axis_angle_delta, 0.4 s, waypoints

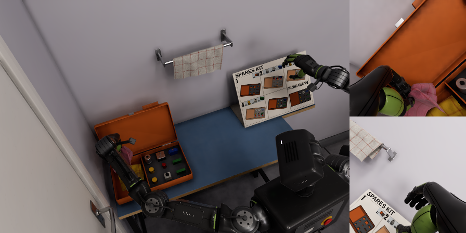R 462 -312 352, 70 8 -71, 70 9 71, 46, tips 15 16 125, 21 77 125, 4 77 125, -13 78 122, -28 80 109. L 617 505 165, 12 2 -99, -96 27 -11, 0, tips 15 -39 123, 20 -53 125, 4 -53 125, -13 -48 122, -28 -49 109. Base. Camera -305 486 1152, 69 -21 -69, -42 -89 -15

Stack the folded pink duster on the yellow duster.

right rotation: 1.00 0.04 0.01 0.1; gripper: 4.6; thumb: 0.0 0.0 0.0; index: 0.0 0.1 0.0; little: 0.0 0.0 0.0
left position: 1.8 -0.6 -4.5; rotation: -0.34 -0.90 0.28 4.0; gripper: 0.0; thumb: 0.2 -1.8 -0.7; index: 0.0 1.2 -0.5; middle: 0.0 0.5 -0.3; ring: 0.0 -0.1 0.0; little: 0.0 0.0 0.0
base: 0.0 0.0 0.0
